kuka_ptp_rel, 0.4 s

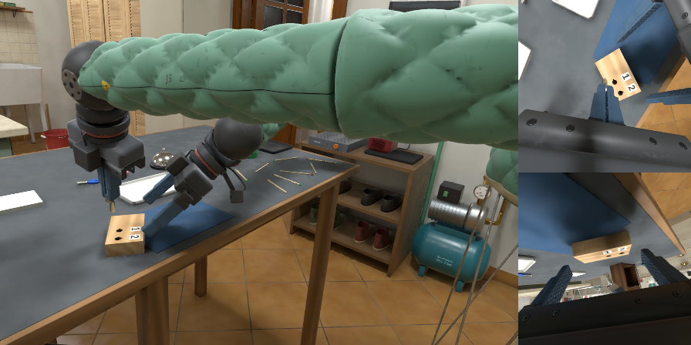R joints 83 5 -93 78 40 -60 67, 945 266 58, 70 24 -67, -34 94 -2, 110. L joints 94 41 -99 71 107 -67 92, 1001 296 104, 16 -33 -93, -89 36 -28, 1. Torso joints 638. Camera 729 824 349, 5 -94 -34, -100 -7 7

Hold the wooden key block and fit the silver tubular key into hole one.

R: PTP_REL {A1 -0.06, A2 -0.03, A3 -0.02, A4 -0.08, A5 -0.05, A6 0.06, A7 -0.01}
L: PTP_REL {A1 2.50, A2 -2.07, A3 -4.08, A4 -0.24, A5 -2.94, A6 -2.85, A7 17.46}
L: GRIP(0.5)
SET_torso({t1 1.3})
